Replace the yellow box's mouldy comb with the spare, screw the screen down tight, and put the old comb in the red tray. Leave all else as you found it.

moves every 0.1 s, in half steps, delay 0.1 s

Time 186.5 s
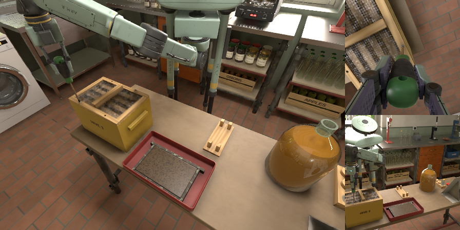C546 R399582388500600500410500456031e479563394

R496504498500616500500
R496506500500616500500e500500500
R498504500500616500500
R498504500500614500500e500500500
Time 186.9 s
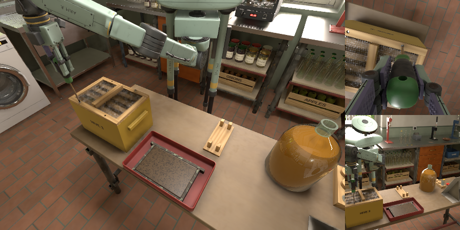C546 R399582387500600500408500540031e479563394

R498504502500616500500
R498506502500608500500e500500500
R498504500500568500500
hold
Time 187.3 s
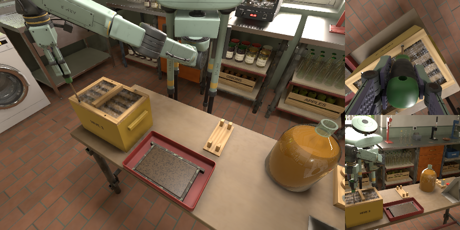C546 R398582388500600500469500595031e479563394

hold
R500504500500502500500
hold
R500504498500500500500
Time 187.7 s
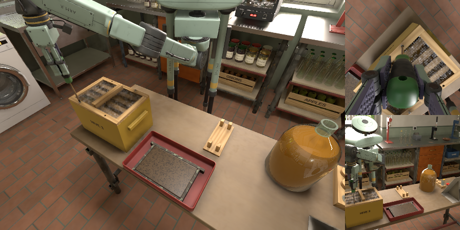C546 R398582388500600500478500598031e479563394

R500496498500496500500
R500490498500486500500
R500490500500450500500e503484510
R502494500500414500500e507482510
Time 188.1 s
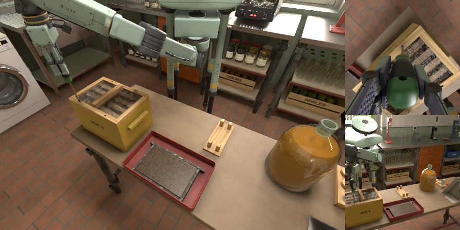C546 R398582388500600500476500597031e478562395

R502498498500396500500
R502500498500392500500
R502500498500388500500
R502498500500386500500
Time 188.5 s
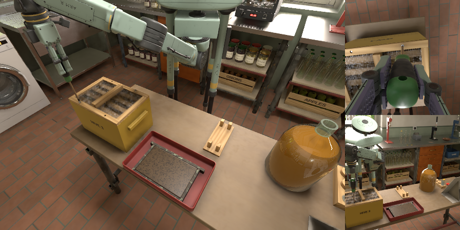C546 R399581387500600500416500554031e480559396

R502500502500386500500e502500498
R502500502500384500500
R502500500500386500500e500502496
R502500500500388500500
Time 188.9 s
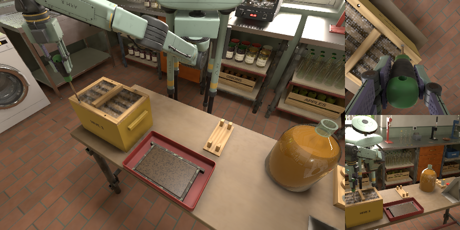C546 R399581387500600500405500470031e481558396

R500500502500386500500e500502500
R500500502500386500500
R500500502500386500500e500502498
R502498502500388500500
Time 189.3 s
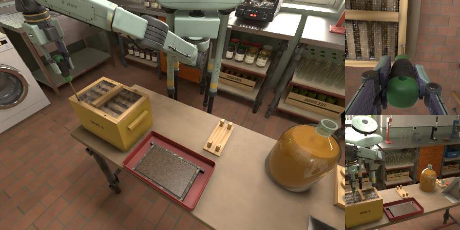C546 R399581388500600500460500408031e481558396

R500500502500388500500e500502500
R500500502500388500500
R500500502500386500500e498502500
R500498502500388500500
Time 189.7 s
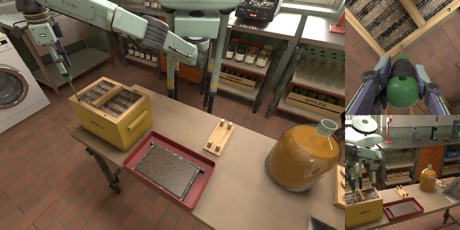C546 R399581388500600500544500410031e481558396

R498500500500388500500e498502500
R498500500500386500500
R498500500500388500500e498502500
R498500500500386500500
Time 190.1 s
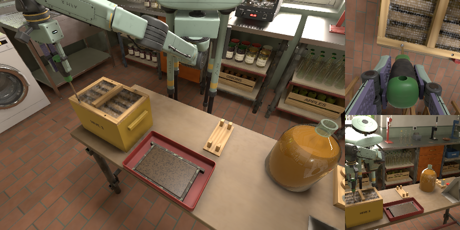C546 R399581388500600500597500474031e481558396

R498500500500386500500e496502500
R498500500500392500500
R498506500500434500500
R500512500500484500500
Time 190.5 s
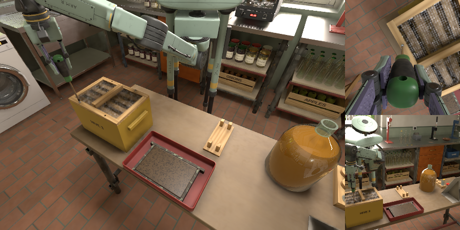C546 R399581388500600500588500547031e480558396

R500510500500544500500
R500506500500592500500
R500506500500610500500
R502506500500614500500
